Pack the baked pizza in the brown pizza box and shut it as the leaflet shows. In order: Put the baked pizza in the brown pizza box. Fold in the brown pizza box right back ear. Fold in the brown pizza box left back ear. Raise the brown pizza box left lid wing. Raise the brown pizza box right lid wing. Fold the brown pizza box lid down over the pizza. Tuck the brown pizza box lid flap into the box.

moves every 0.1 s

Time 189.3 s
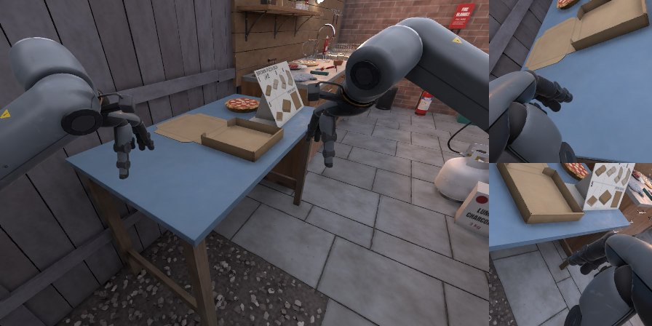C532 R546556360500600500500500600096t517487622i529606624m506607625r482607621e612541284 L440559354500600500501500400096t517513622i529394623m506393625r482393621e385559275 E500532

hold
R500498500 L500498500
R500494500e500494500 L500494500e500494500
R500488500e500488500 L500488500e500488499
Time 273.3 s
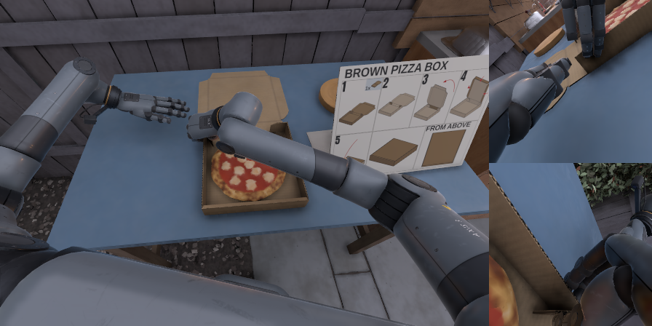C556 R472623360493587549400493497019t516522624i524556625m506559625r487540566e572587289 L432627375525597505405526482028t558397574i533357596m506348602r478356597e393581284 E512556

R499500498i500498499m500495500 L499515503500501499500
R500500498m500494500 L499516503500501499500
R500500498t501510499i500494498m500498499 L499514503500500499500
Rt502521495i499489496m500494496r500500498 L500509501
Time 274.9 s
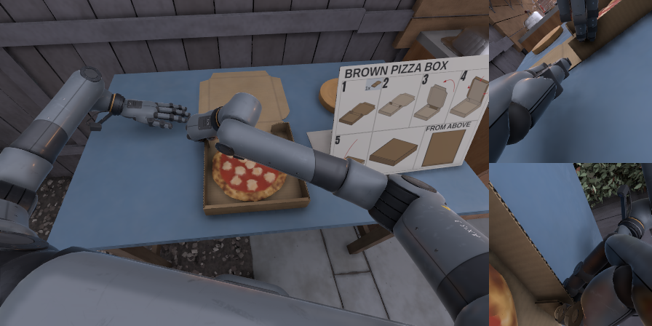C556 R472622359493587549400493497003t517531623i524549624m506551623r487541558e572587289 L431634376527596505406528482028t558397574i533357596m506348602r478356597e396584286 E512556

R500484500
R500481499
R500482499 L503500500
R500481500 L514504501
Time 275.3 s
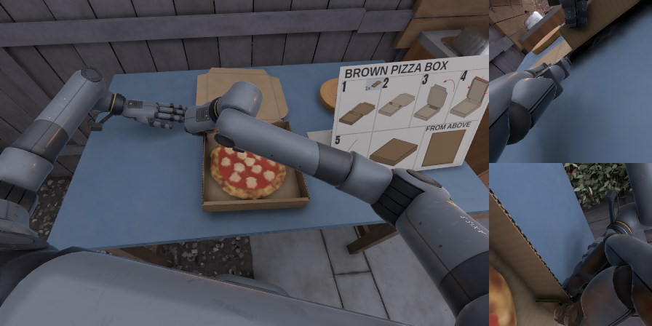C556 R471614359492587549400493497003t517531623i524549624m506550623r487542557e573585290 L433634377527596505406528482028t558397574i533357596m506348602r478356597e396584286 E512556

R500482500 L527508502e505504503
R500489500 L533509503
Rm500493496r500501499 L533509503
L532509502
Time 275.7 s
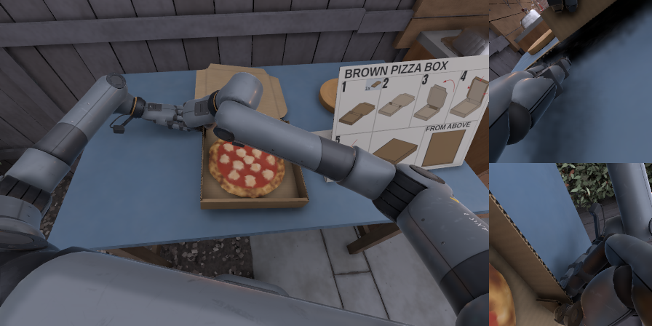C556 R471611359492587549400493497003t517530623i524549624m506550623r486542557e573583291 L446638378527596505406527482028t558397574i533357596m506348602r478356597e399586288 E512556

R500500499 L530508501
R500506499 L518505501
R500513499
R500516499
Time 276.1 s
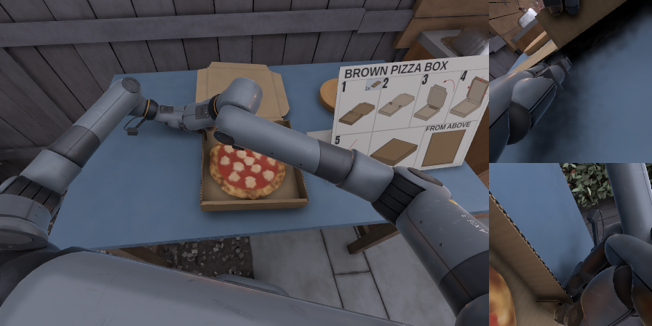C556 R471613359492587549400492497003t517531623i524549624m506550623r486543556e573584291 L453640378527596505405527482027t558397574i533357596m506348602r478356597e402589289 E512556

R500518500 Lm500499499
R501518500
R501517499 L501497500m500498498
R500520498 L502492498
